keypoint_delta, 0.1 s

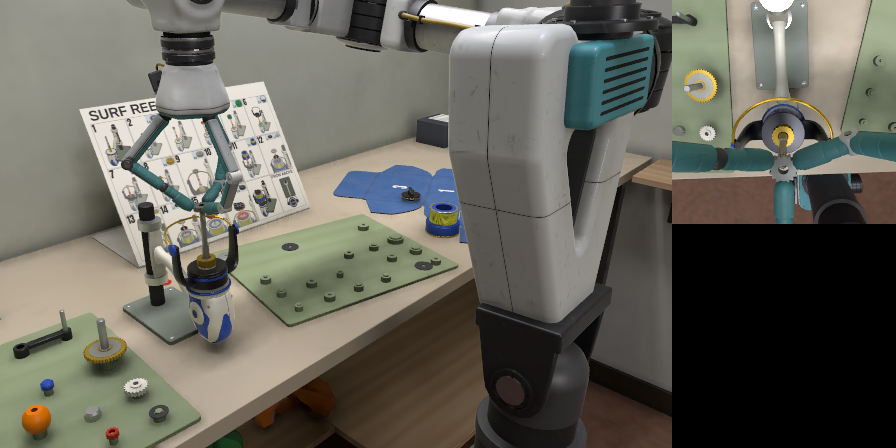R -168 301 704, 0 100 0, 97 0 24, 17, tips 0 -15 167, 13 7 168, -13 7 168. Camera 486, 0 39 92, 100 -1 0

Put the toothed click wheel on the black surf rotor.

R501507499513500504485500497t500502499i497498499m503498499
